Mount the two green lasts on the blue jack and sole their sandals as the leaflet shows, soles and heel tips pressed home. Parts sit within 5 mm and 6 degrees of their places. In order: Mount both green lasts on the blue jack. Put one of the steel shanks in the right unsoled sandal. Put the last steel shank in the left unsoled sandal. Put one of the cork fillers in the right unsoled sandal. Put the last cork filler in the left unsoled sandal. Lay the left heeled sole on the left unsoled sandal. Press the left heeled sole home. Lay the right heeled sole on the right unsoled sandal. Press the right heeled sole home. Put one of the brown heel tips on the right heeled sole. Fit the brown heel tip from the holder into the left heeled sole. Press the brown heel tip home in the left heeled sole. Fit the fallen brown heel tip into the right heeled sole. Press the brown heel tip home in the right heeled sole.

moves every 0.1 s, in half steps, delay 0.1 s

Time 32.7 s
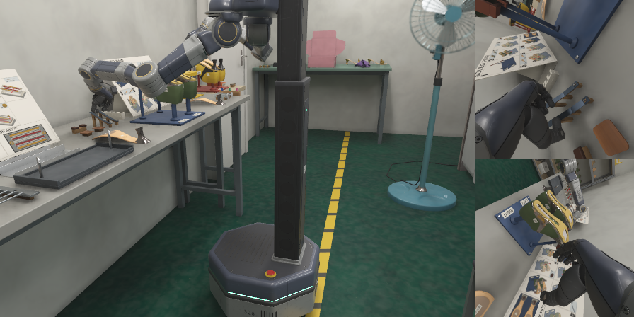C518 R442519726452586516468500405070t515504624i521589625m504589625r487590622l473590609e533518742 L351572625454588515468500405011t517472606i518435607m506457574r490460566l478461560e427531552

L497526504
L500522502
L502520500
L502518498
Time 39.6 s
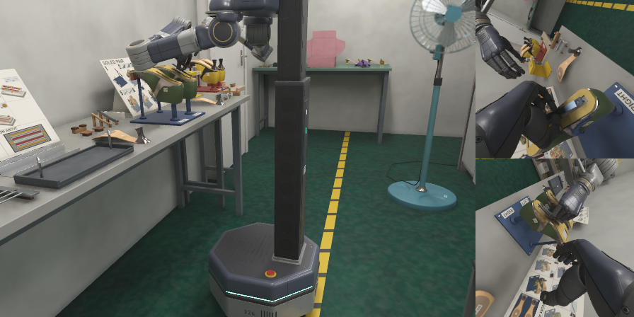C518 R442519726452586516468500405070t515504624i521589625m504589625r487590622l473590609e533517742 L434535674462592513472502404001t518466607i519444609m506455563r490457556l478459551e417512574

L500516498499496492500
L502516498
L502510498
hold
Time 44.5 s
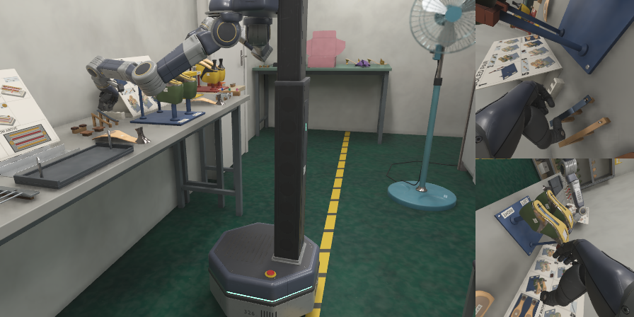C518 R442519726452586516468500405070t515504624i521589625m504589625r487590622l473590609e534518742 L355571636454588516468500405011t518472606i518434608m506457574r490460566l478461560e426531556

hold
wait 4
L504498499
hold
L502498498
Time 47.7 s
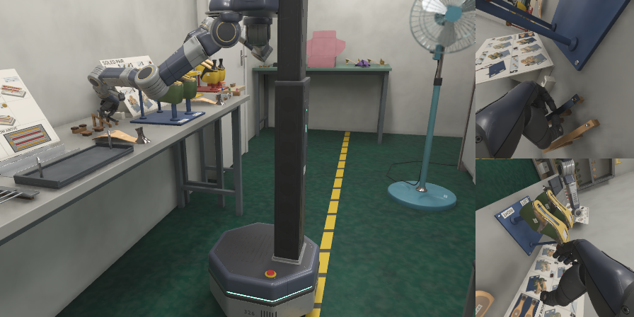C518 R442519726452586516468500405070t515504624i521589625m504589625r487590622l473590609e533518742 L354579636454587515468500405001t518466606i519444608m507457571r490460563l479461557e428534558

Lm500500497
hold
Lm500500498r500499498l500499499
L502494498e496492497
L502486498m500499498l500499499
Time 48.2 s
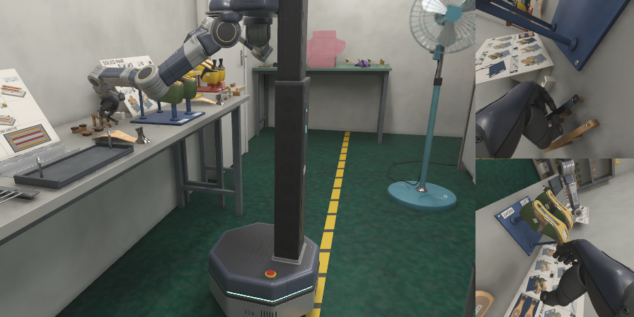C518 R442519726452586516468500405070t515504624i521589625m504589625r487590622l473590609e533518742 L354579636454587516468500405001t517466606i519444608m507457568r490460560l479461554e428534558

L500476498
L502470498r500498499l500499499
L502454498
L505436497
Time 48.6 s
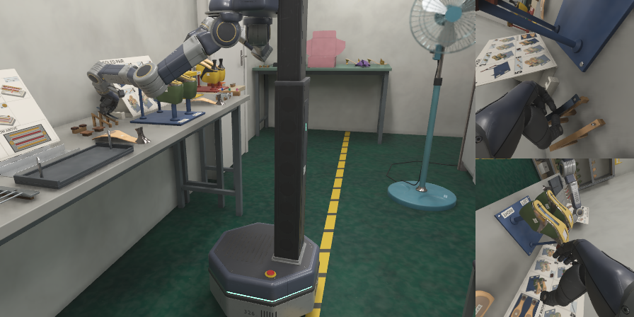C518 R442519726452586516468500405070t515504624i521589625m504589625r487590622l473590609e534518742 L354575636454587516468500405001t517466606i518444608m507456566r490459559l479459553e427532557

L509420497
L516408499e485462483
L524402500e485458481
L533402500e489460482
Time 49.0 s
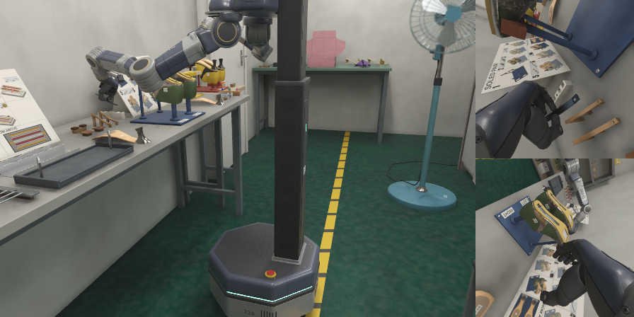C518 R442520726452586516468500405070t515504624i521589625m504589625r487590622l473590609e534518742 L356559636454587516468500405001t517466606i518444608m507456566r490458558l479459553e424526554

L540406501e491464484
L549410501e493466482
L558416502e495468483
L569422502e499474482
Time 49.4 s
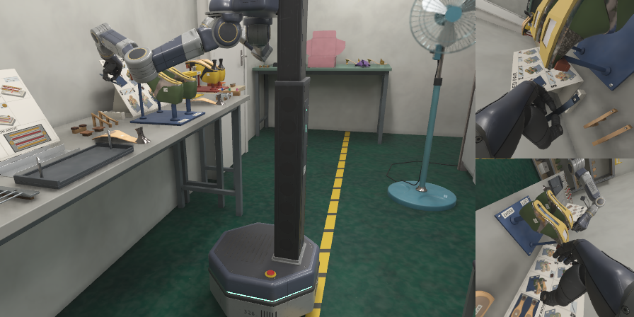C518 R442520726452586516468500405070t515504624i521589625m504589625r487590622l473590609e533518742 L364538637454587515468500405001t517466606i518444608m507456566r490458558l479459553e422518549

L579432504e502478480
L585442503e501480482
L591454504e503486482
L595466503e502486486
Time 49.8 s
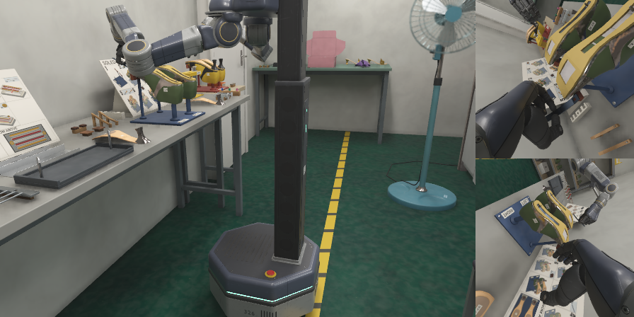C518 R442519726452586516468500405070t515504624i521589625m504589625r487590622l473590609e533518742 L381523638454587516468500405001t517466606i518444608m507456566r490458558l479459553e422513545

L599480504e504494487
L599494504e504498489
L597510505e506506491
L591526504e507516493
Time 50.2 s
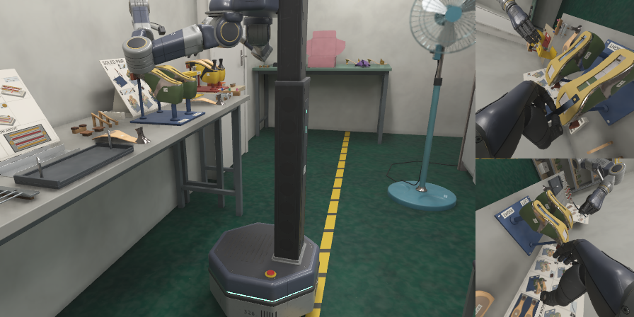C518 R442519726452586516468500405070t515504624i521589625m504589625r487590622l473590609e533518742 L402518639454587515468500405001t517466606i518444608m507456566r490458558l479459553e423511541

L579538502e509524494
L567550502e511532494
L549554501e513534494
L528550501
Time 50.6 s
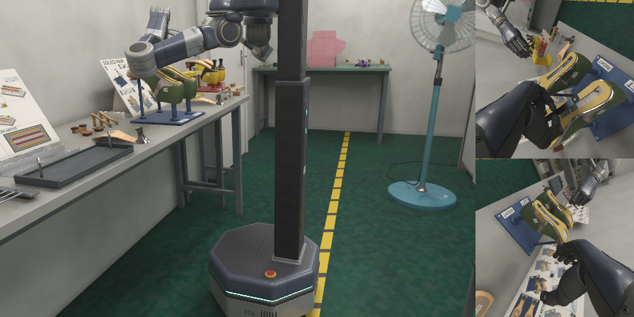C518 R442519726452586516468500405070t515504624i521589625m504589625r487590622l473590609e533518742 L419527640454587515468500405001t517466606i518444608m507456566r490458558l479459553e426515540

L513536498
L504516499
hold
hold
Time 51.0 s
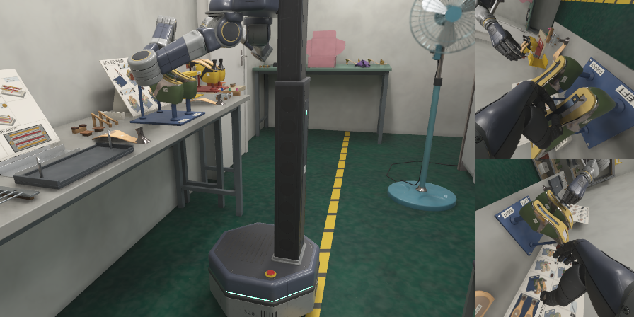C518 R442519726452586516468500405070t515504624i521589625m504589625r487590622l473590609e533518742 L423534640454587516468500405001t517466606i518444608m507456566r490458558l479459553e428521539

hold
L498506500
L496512499
L498514500
L500512500
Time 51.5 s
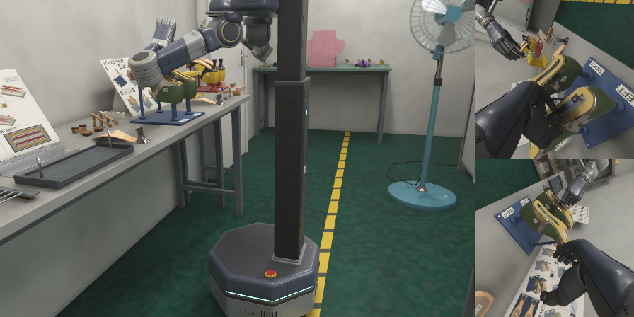C518 R442519726452586516468500405070t515504624i521589625m504589625r487590622l473590609e533518742 L422536641454587515468500405001t517466606i518444608m507456566r490458558l479459553e428522539

L500512498
L500512498
L502506498
hold
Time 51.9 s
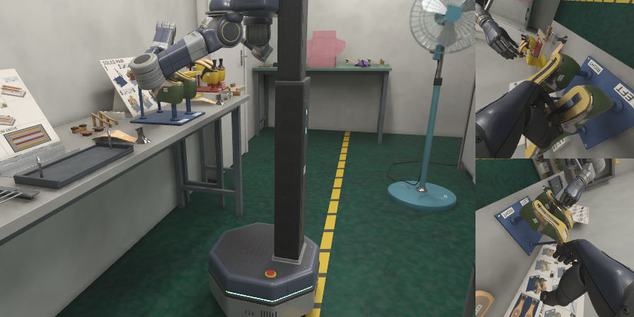C518 R442519726452586516468500405070t515504624i521589625m504589625r487590622l473590609e533518742 L422539641454587516468500405001t517466606i519444608m507456566r490458558l479459553e429524539

hold
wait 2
L500500498
L500502498
hold
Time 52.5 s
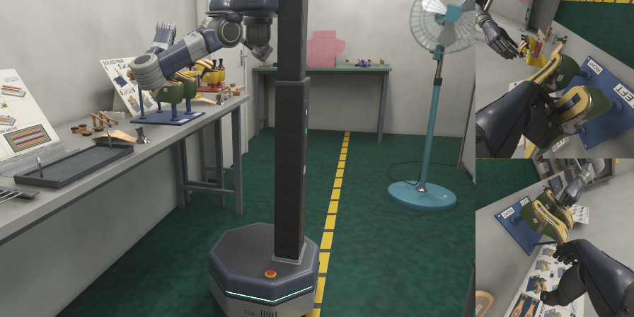C518 R442519726452586516468500405070t515504624i521589625m504589625r487590622l473590609e533518742 L422539641454587516468500405001t517466606i519444608m507456566r490458558l479459553e429524539

hold
Lt500499499i500502499
L501504496t499500500i500501500
Lt500502500i500499500
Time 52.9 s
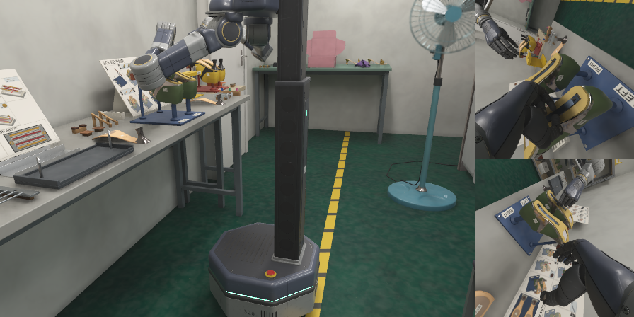C518 R442519726452586516468500405070t515504624i521589625m504589625r487590622l473590609e533518742 L422539641454587516468500405001t517466606i519444608m507456566r490458558l479459553e430524539

L501500496t500503500i500497500
L496482491500496498500t500504500i499495500
L489464482503492496500t500508500i499489500m500500502r500500502l500500502
L480464466505484493500t499513501i498483500m500501505r500501505
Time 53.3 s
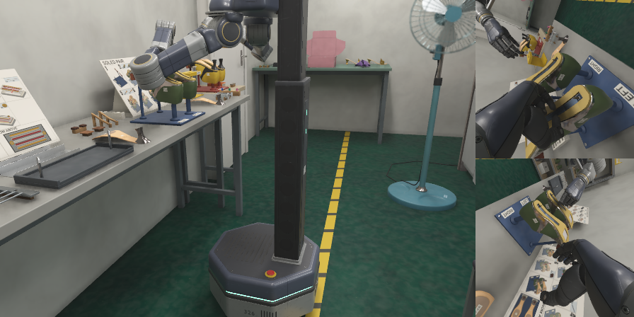C518 R442520726452586516468500405070t515504624i521589625m504589625r487590622l473590609e533518742 L421537640455588515470501405007t517470606i518440608m507456566r490458558l479459553e429523538

L470478454506476491500t498513502i498484500m500500506l501503503e521496465
L463492447506470489500t498508501m500500505r500501504l501502503
L457504444506468487500t499503500m500500503r500501503l500501504
L453514445507468485500m500500502
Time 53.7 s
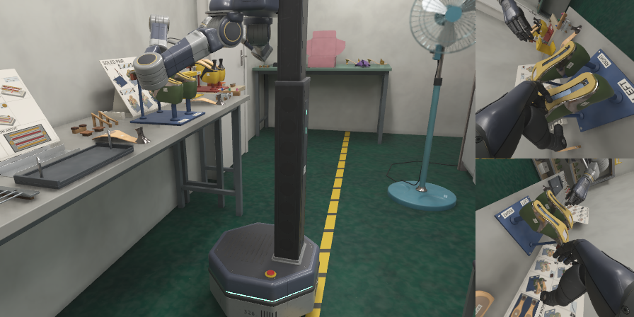C518 R442519726452586516468500405070t515504624i521589625m504589625r487590622l473590609e533517742 L414533630459591511489507401029t515484608i516422608m507456572r490459564l479461557e433523531

L452520449506468487500r500500502
L452522451506466487500
L450524452506466487500e530518481
L447528454506468487500
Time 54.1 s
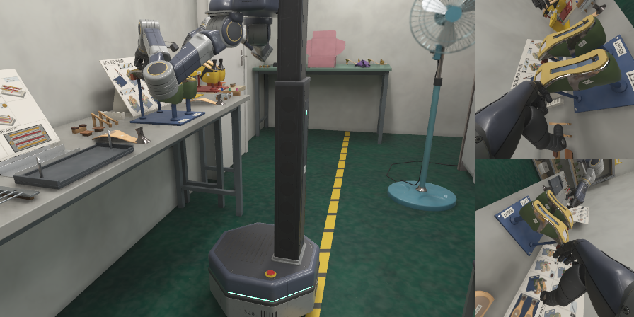C518 R442519726452586516468500405070t515504624i521589625m504589625r487590622l473590609e533518742 L403538618467594507515512402030t515484607i516422608m507456574r490459566l478461559e442529526

L445530456504468487500
L446530460507466485500
L444530461506466487500
L444530463506468487500
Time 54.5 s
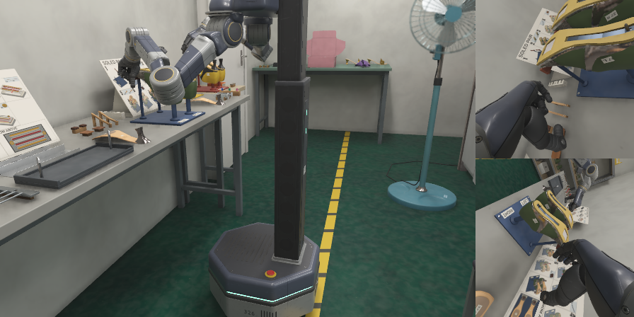C518 R442519726452586516468500405070t515504624i521589625m504589625r487590622l473590609e533518742 L391545609477597504540514409030t515484607i516422608m507456574r490459566l478461559e447533524

L443530465506468487500
L443532467506466487500e497504506
L441534467506466487500
L441534469506468487500
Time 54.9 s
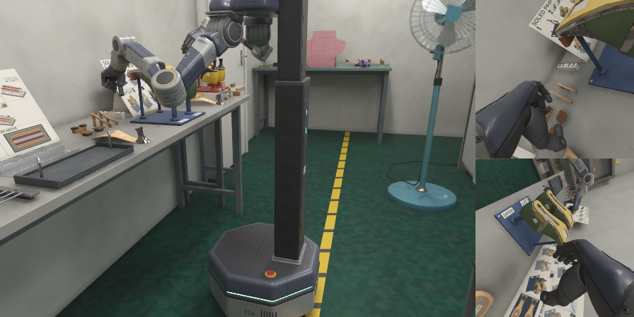C518 R442519726452586516468500405070t515504624i521589625m504589625r487590622l473590609e533518742 L379552602486599504562512423030t515484607i516422608m507456574r490459566l478461559e448535525

L442534471506468487500
L442536471506466487500
L442538471506466487500
L444540474506468489500
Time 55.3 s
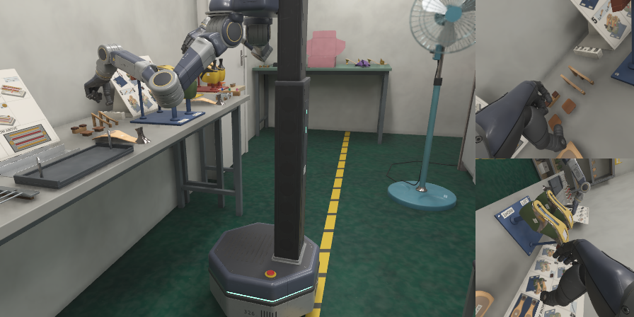C518 R442519726452586516468500405070t515504624i521589625m504589625r487590622l473590609e533518742 L366560596496600507581508442030t515484607i516422608m507456574r490459566l478461559e445536528

L447544476506470489500
L451546479506470489500e480496519
L455548480504474491500
L466548484503482494500
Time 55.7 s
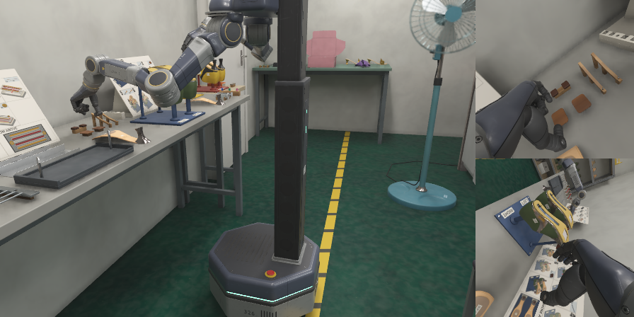C518 R442519726452586516468500405070t515504624i521589625m504589625r487590622l473590609e533518742 L354570591503599511592501461030t515484607i516422608m507456574r490459566l478461559e441536532

L479544490503490496500
L491526494
L498508498
hold
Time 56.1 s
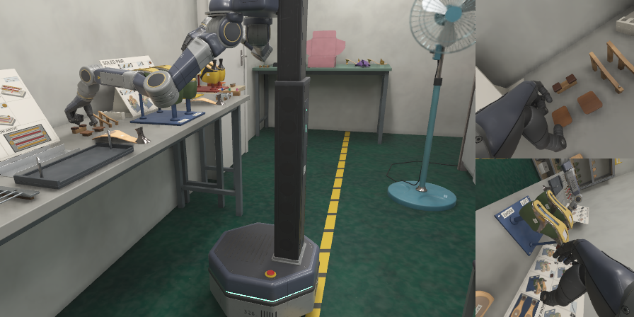C518 R442519726452586516468500405070t515504624i521589625m504589625r487590622l473590609e533518742 L350578589505599513595499468030t515484607i516422608m507456574r490459566l478461559e440537536

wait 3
L502498500
hold
L502496500
hold
L502498500
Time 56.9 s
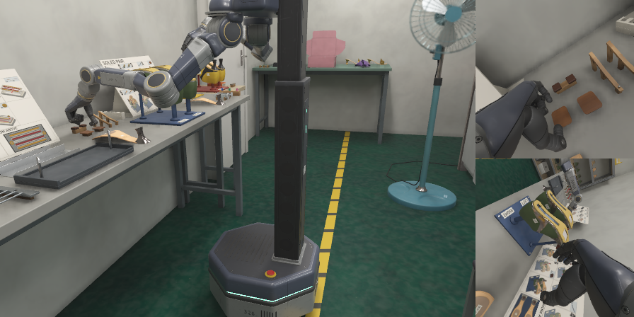C518 R442519726452586516468500405070t515504624i521589625m504589625r487590622l473590609e533518742 L350578589505599513595499467030t515484607i516422608m507456574r490459566l478461559e440537536

hold
L502506498
L502518498
L502524498
L502524500
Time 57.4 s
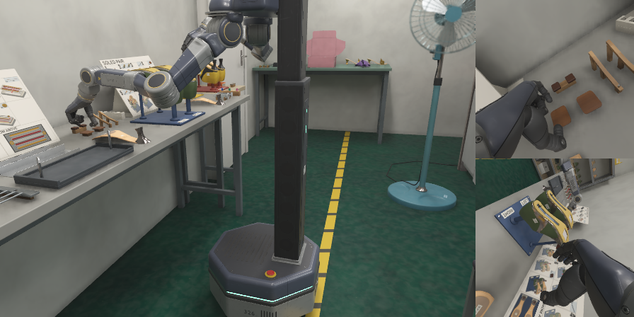C518 R442519726452586516468500405070t515504624i521589625m504589625r487590622l473590609e533518742 L350580589505599513595499467030t515484607i516422608m507456574r490459566l478461559e440538536

L502522498
L502520498
L502514498
hold
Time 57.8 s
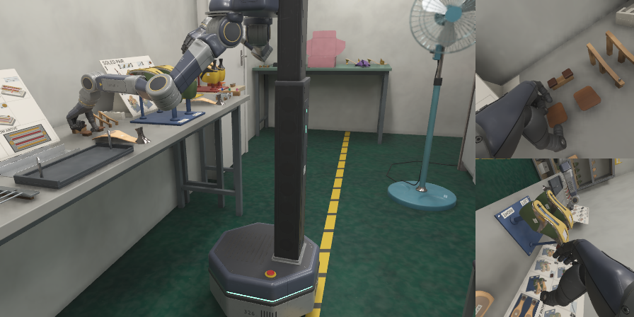C518 R442519726452586516468500405070t515504624i521589625m504589625r487590622l473590609e533518742 L350585590505599513595499467030t515484607i516422608m507456574r490459566l478461559e441540537

hold
hold
Lt501496499i501505500
hold
Lt501494499i500505500
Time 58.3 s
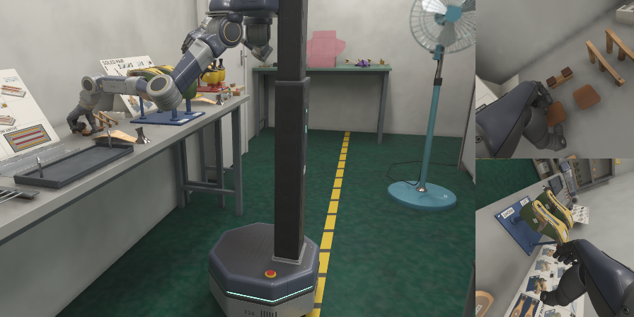C518 R442519726452586516468500405070t515504624i521589625m504589625r487590622l473590609e533518742 L350586589505599513595499467026t516482607i516424608m507456574r490459566l478461559e441540537

Li501505500
Li500505500
Lt500501500i500502499r500500499
Lt500498499i500503498m500500497r500500497l500500498
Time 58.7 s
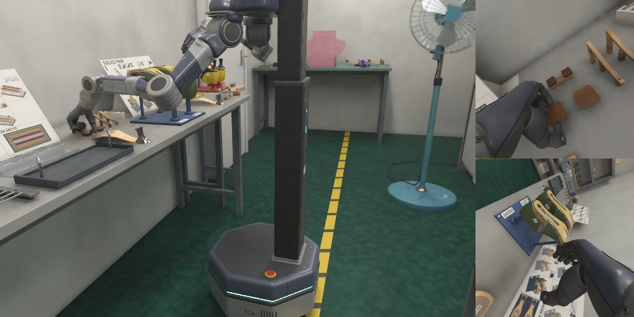C518 R442519726452586516468500405070t515504624i521589625m504589625r487590622l473590609e533518742 L350586590505599513595500467022t516479607i517428608m507456574r490459566l478461559e441540537

Ll501500497
Lt500495499i500504499m500500497r500500497
Lt500496499i501505499m500500497r499500497l501499498
Lm500500497l500500498
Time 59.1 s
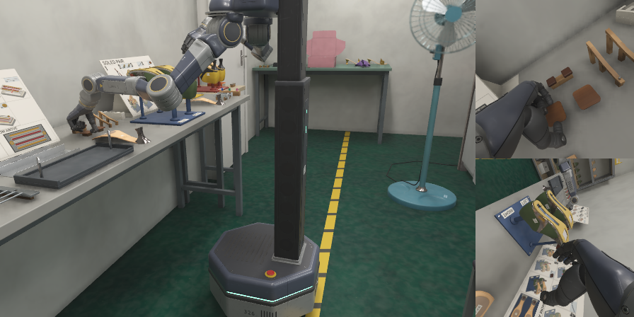C518 R442519726452586516468500405070t515504624i521589625m504589625r487590622l473590609e533518742 L350586589505599513595499467022t517479607i517428607m507456570r491459563l479461556e441540537

Lm500500497r500500497l500500498
hold
L502492500m500500497r500499498l500499498
L502478500
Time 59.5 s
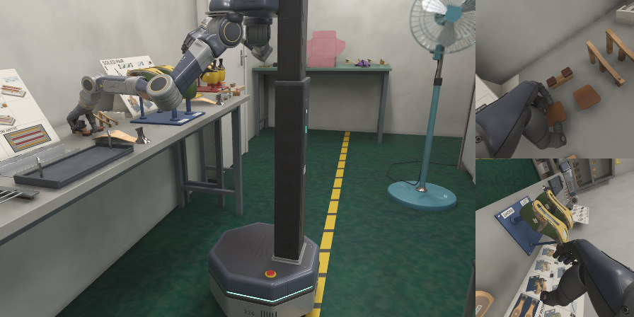C518 R442519726452586516468500405070t515504624i521589625m504589625r487590622l473590609e533518742 L350586589505599513595499467022t517479607i517428608m507456567r490460560l479460554e441540537

L503460505e489482492
L505442515m500499499r500499498l500499499
L509430528
L511422539
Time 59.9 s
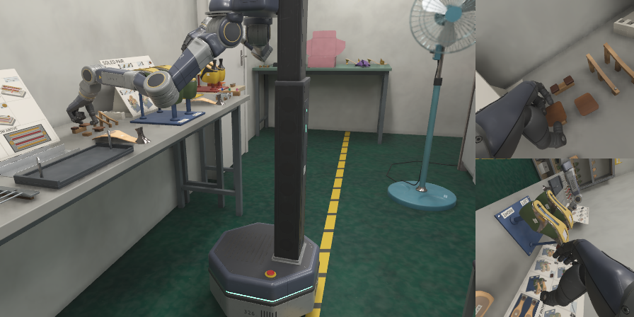C518 R442519726452586516468500405070t515504624i521589625m504589625r487590622l473590609e533518742 L351576592505599513595500468022t517479607i517428608m507455564r490458558l478459552e440537536

L515420550
L520418558500500500500e467464512
L523420565e464460518
L526424570e465462526
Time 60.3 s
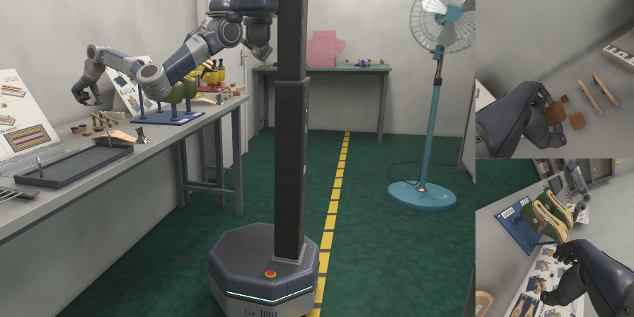C518 R442519726452586516468500405070t515504624i521589625m504589625r487590622l473590609e533518742 L354559603505599513595500468022t517479607i517428608m507455564r490458557l478459552e434531537

L530428572e464462532
L533432575
L535434577
L539438578
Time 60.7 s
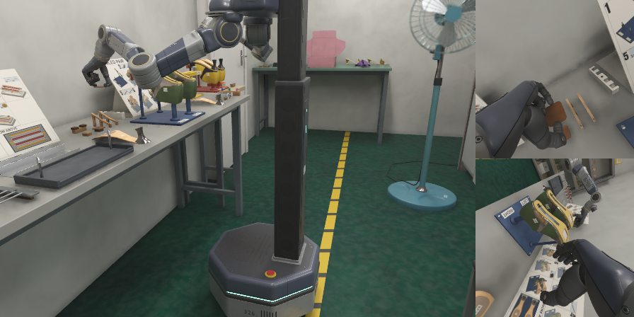C518 R442519726452586516468500405070t515504624i521589625m504589625r487590622l473590609e533518742 L360543620505599513595500468022t517479607i517428608m507455564r490458557l478459552e427523544

L543444577e471464548
L547448578e473462550
L553454581e476464557
L557458579e479466561
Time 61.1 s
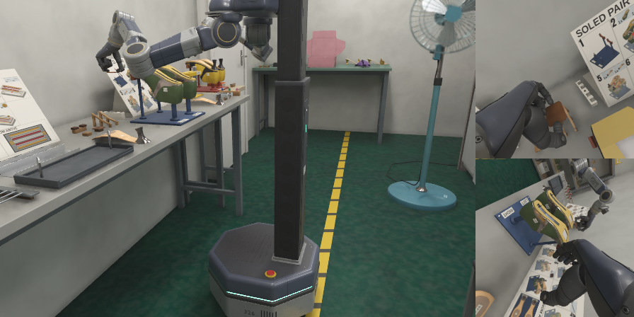C518 R442520726452586516468500405070t515504624i521589625m504589625r487590622l473590609e533518742 L370532637505599513595500468022t517479607i517428608m507455564r490458557l478459552e420515554

L559462578
L563468578
L567474577
L570480574e496476566
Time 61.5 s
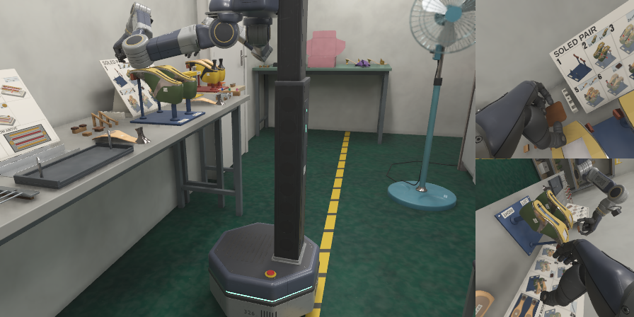C518 R442519726452586516468500405070t515504624i521589625m504589625r487590622l473590609e533518743 L383524655505599513595500468022t517479607i517428608m507455564r490458557l478459552e416509568

L572486572e500476567
L573494570
L569500565
L566506561
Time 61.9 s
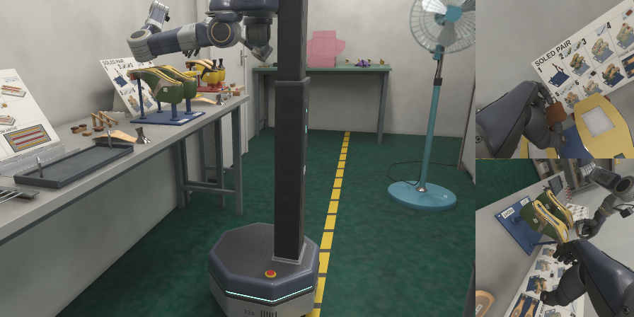C518 R442519726452586516468500405070t515504624i521589625m504589625r487590622l473590609e533518742 L398522671505599513595500468022t517479607i517428608m507455564r490458557l478459552e417505583

L558514549
L543522534e510504534
L525520517500500500500
L509508504
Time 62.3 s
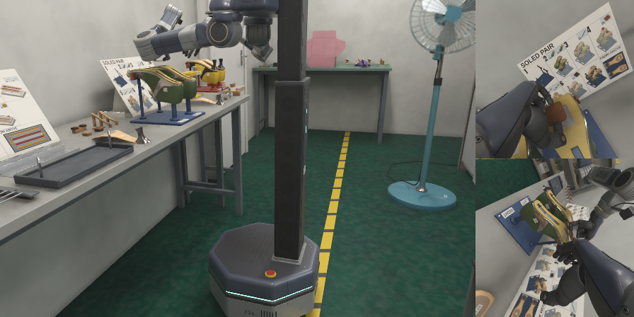C518 R442519726452586516468500405070t515504624i521589625m504589625r487590622l473590609e533517742 L409525682505599512595500468022t517479607i517428608m507455564r490458557l478459552e419505594

hold
hold
hold
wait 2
L501498494
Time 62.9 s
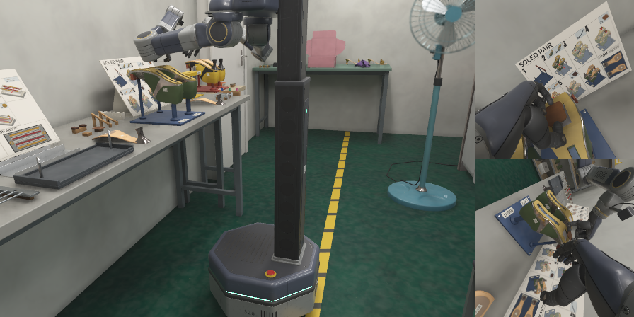C518 R442519726452586516468500405070t515504624i521589625m504589625r487590622l473590609e533518742 L410526682505599512595500468022t517479607i517428608m507455564r490458557l478459552e419505595

hold
hold
hold
L505508497504500499500
L505516497506498499500
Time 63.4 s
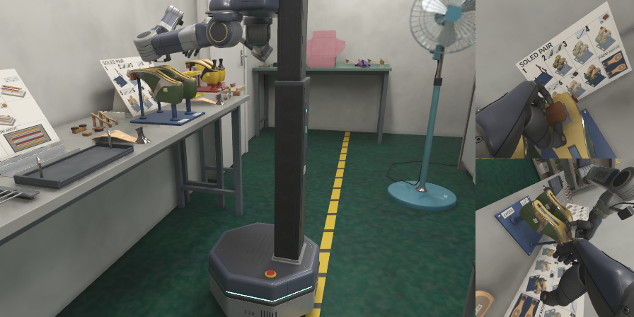C518 R442519726452586516468500405070t515504624i521589625m504589625r487590622l473590609e533518742 L410526682505599513595500468022t517479607i517428608m507455564r490458557l478459552e419505594

L503518496504498499500
L503516496
L503510496
hold
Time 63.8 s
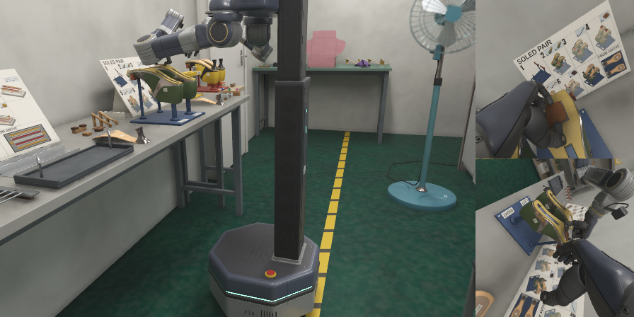C518 R442519726452586516468500405070t515504624i521589625m504589625r487590622l473590609e533518742 L410530682506599515595500468022t517479607i517428608m507455564r490458557l478459552e419508593

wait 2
Lt500498499i500502499
L500500498t500499500i500501500
Lt500502500i500498500
L501496496t499503500i500497500
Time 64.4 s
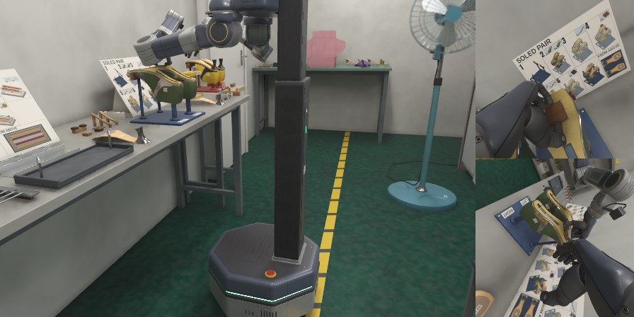C518 R442519726452586516468500405070t515504624i521589625m504589625r487590622l473590609e533518742 L410530682505599515595500468022t517479607i517428608m507455564r490458557l478459552e419509593

L495480485t499505501i499494500m500500501r500500501l500500501
L483462471t499504500m500501505r500500502l501502503
L466460449t500502500m500500506r500503504e487484459
L455468433m500500506r500501505l500501502e486488443
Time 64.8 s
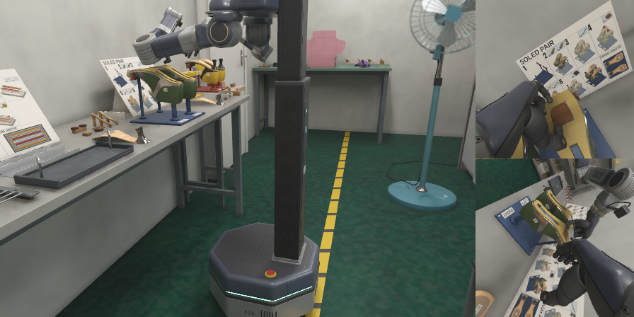C518 R442520726452586516468500405070t515504624i521589625m504589625r487590622l473590609e533517742 L408527679505599515595500469029t516484607i516423608m507456566r490458558l478459553e419507591

L447480421m500501505l500500502e488498429
L444488417r500499503
L442498414r500500502l500500502
L442508414498502502500r500500502
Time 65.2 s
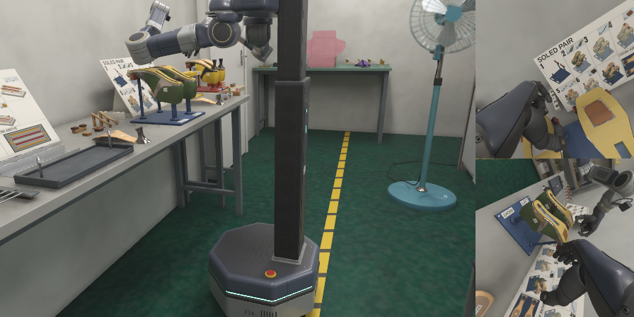C518 R442519726452586516468500405070t515504624i521589625m504589625r487590622l473590609e533518742 L397522663505599516595500469030t516484607i516422608m507457573r490459563l478460556e416507576

L442518414r500500502l500500502
L444526417m500500501e513522427
L444534419
L445540421l501500501
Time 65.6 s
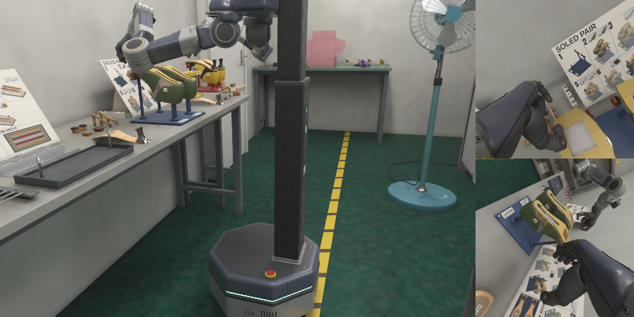C518 R442520726452586516468500405070t515504624i521589625m504589625r487590622l473590609e533518742 L384525645505599515595500468030t516484607i516422608m507457574r490459566l478461558e418512560

L449548424
L452554426498500500500
L454562431e528532458
L455566435
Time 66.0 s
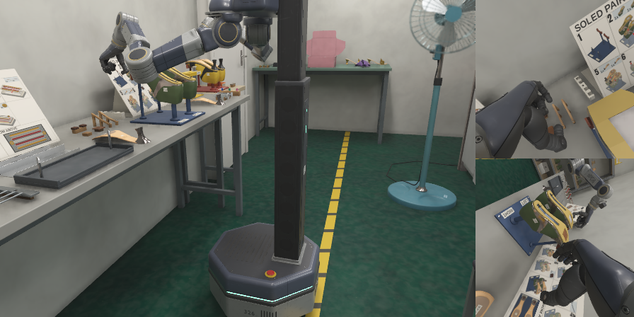C518 R442519726452586516468500405070t515504624i521589625m504589625r487590622l473590609e533518742 L372536629505599514595499467030t516484607i516422608m507457574r490459566l479461559e424520548

L458572438
L462576442500500502500
L466580449e528534483
L471582456498498502500e524530488
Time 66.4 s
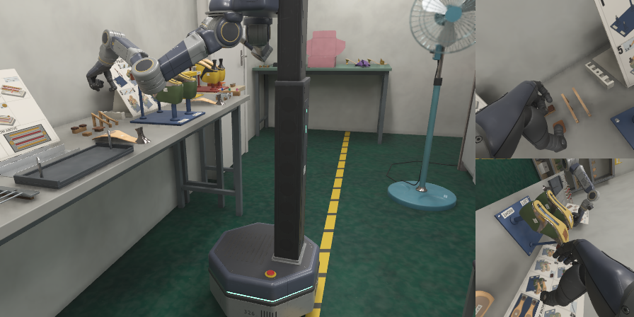C518 R442519726452586516468500405070t515504624i521589625m504589625r487590622l473590609e533518742 L362552615505599514595499467030t516484607i516422608m507457574r490459566l479461559e430528541

L477584461e523532496
L481582470e520530500
L487570479
L494554489
